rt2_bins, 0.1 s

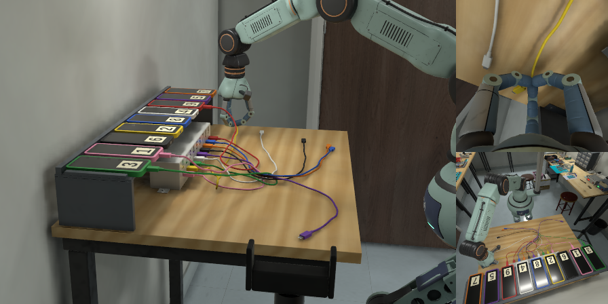R 556 -311 28, 1 -5 -100, 100 4 0, 0, tips 0 -8 133, 7 4 133, -6 5 134. Base. Camera 321 1302 474, 15 -94 -31, -99 -16 1

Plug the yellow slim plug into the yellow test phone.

0 128 128 128 128 128 128 229 128 128 128 128 128 128 128 128 128 128 128 128
